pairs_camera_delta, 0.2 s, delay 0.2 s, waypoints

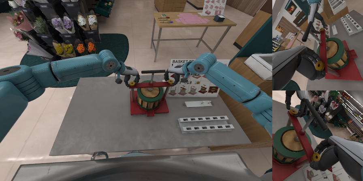R 208 -55 609, 1 61 79, -51 -68 53, 35, tips 14 21 124, 23 71 125, 6 72 125. L -26 -43 600, -1 61 80, -83 44 -35, 36, tips 16 -21 125, 24 -73 125, 6 -72 125. Base. Head -3 53. Camera 695, 0 -60 -80

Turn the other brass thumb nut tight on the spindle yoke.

R: position x=+1 y=-1 z=+0 rotation rx=+0.0 ry=-13.7 rz=-17.2 grip=-1 thumb thumb_x=+0 thumb_y=+0 thumb_z=+0 index index_x=+0 index_y=+0 index_z=+0 middle middle_x=+0 middle_y=+0 middle_z=+0 | L: position x=+0 y=-1 z=+0 rotation rx=+0.5 ry=-13.3 rz=-17.5 grip=-1 thumb thumb_x=+0 thumb_y=+1 thumb_z=+0 index index_x=+0 index_y=+0 index_z=+0 middle middle_x=+0 middle_y=+0 middle_z=+0 | base forward=+0 left=+0 turn_left=+0.0 | head pan=+0.5 tilt=+0.0
